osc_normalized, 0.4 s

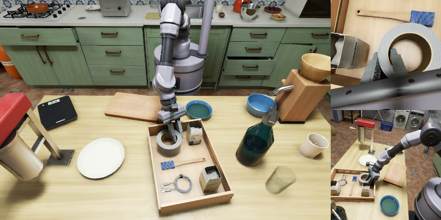R 569 237 52, 24 39 -89, 85 -53 0, 23. Camera 1047 408 718, -64 -31 -70, -44 90 0

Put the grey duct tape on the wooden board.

[-0.006, -0.009, 0.406, 0.000, 0.000, 0.000, 1.00]
